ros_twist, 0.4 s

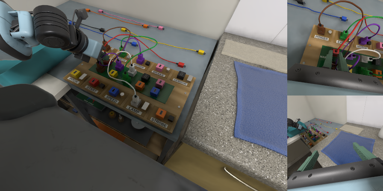R 413 -354 1101, 59 70 -40, 77 -64 1, 110. L 489 368 921, 59 -3 -81, -1 -100 2, 17. Base. Head 28 55. Camera 192 34 1259, 51 27 -82, 47 -88 0

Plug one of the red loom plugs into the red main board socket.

right_twist: {linear: {x: 0.000, y: 0.000, z: 0.000}, angular: {x: 0.00, y: 0.00, z: 0.00}}
right_gripper: {position: 0.110}
left_twist: {linear: {x: 0.002, y: 0.001, z: -0.031}, angular: {x: 0.01, y: 0.04, z: 0.00}}
left_gripper: {position: 0.000}
cmd_vel: {linear: {x: 0.000, y: 0.000}, angular: {z: 0.000}}
head: {pan: 0.00, tilt: 0.00}
